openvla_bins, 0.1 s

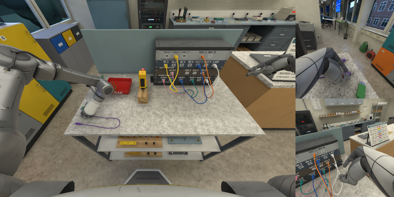R 467 -121 442, -46 17 87, 71 -53 47, 14, tips 15 29 134, 16 72 136, 7 47 80, -11 43 71. L -410 101 629, -67 45 60, 9 -75 66, 1, tips 16 -35 135, 18 -57 136, 7 -48 69, -11 -45 61. Base. Head 0 48. Camera 1411, 0 -67 -74

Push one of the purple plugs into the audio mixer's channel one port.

128 128 128 128 128 128 36 128 128 128 128 128 128 128 128 128 128 128 128 128 128 128 128 128 128 0 128 128 128 128 128 128 128 128 128 128 128 128 128 128 128 128 128
